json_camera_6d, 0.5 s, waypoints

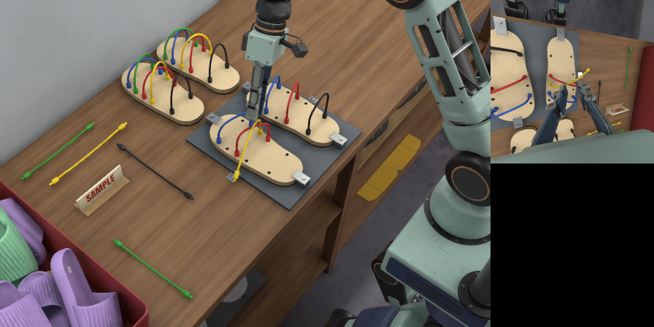R 23 -124 1382, -15 84 52, -36 44 -82, 25. Base. Camera 1191, 0 -60 -80
{"arm": {"position": [0.023, -0.124, 1.382], "rotation": [0.921, 0.309, -0.238, -0.360, 0.442, -0.822], "gripper": 0.025}, "base": [0.000, 0.000, 0.000]}

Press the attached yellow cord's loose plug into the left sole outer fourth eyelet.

{"arm": {"position": [0.002, -0.088, 1.345], "rotation": [0.220, 0.564, -0.796, -0.967, 0.016, -0.256], "gripper": 0.025}, "base": [0.000, 0.000, 0.000]}
